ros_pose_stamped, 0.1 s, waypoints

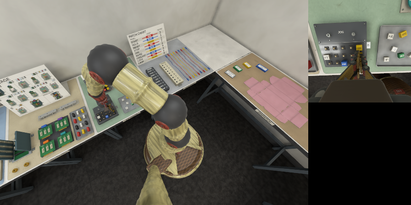R 520 210 59, 1 0 -100, -12 -99 0, 0. Camera 18 152 883, 36 -28 -89, -62 -79 0
pose: {position: {x: 0.5197, y: 0.2102, z: 0.0589}, orientation: {x: 0.998, y: -0.061, z: 0.004, w: 0.001}}
gripper: {position: 0.0000}

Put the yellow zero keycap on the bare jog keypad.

pose: {position: {x: 0.5181, y: 0.2095, z: 0.0426}, orientation: {x: 0.998, y: -0.061, z: -0.002, w: 0.000}}
gripper: {position: 0.0004}
